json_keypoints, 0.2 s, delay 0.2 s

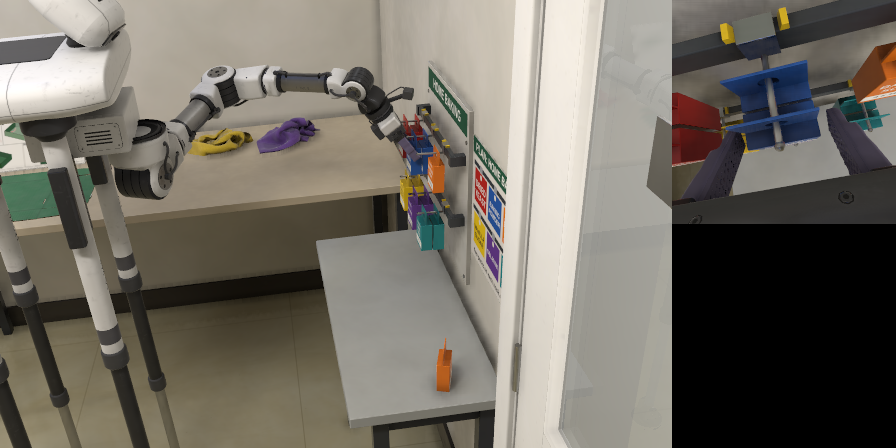R 880 144 356, 57 -1 -82, -2 -100 0, 74. Base. Camera 506 -1520 1093, 9 87 -48, 99 -14 -7
{"arm": {"points": [812.0, 145.9, 455.2, 881.0, 191.4, 356.3, 879.0, 97.3, 356.4]}, "base": [0.0, 0.0, 0.000]}

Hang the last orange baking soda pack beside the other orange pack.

{"arm": {"points": [796.2, 144.3, 457.6, 865.0, 190.3, 358.7, 863.4, 95.7, 358.9]}}
